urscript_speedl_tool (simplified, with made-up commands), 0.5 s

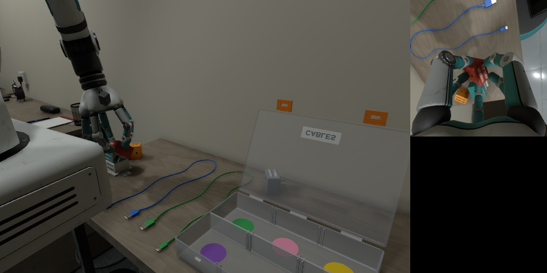R -239 246 626, 21 97 -13, -88 25 40, 45, tips 0 -32 146, 28 -9 144, 17 23 145, -18 25 145, -27 -9 145. Base. Camera 1120, -1 35 94, 100 4 0

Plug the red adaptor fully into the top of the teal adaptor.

speedl(in_tool([-0.062, 0.067, -0.078, 0.11, -0.97, 0.06]), a=5)
rq_move(206)
set_thumb([0.000, 0.000, 0.000])
set_index([0.000, -0.003, -0.001])
set_middle([0.000, 0.000, 0.000])
set_ring([0.000, 0.000, 0.000])
set_little([0.000, 0.000, 0.000])
set_base([0.000, 0.000, 0.000])
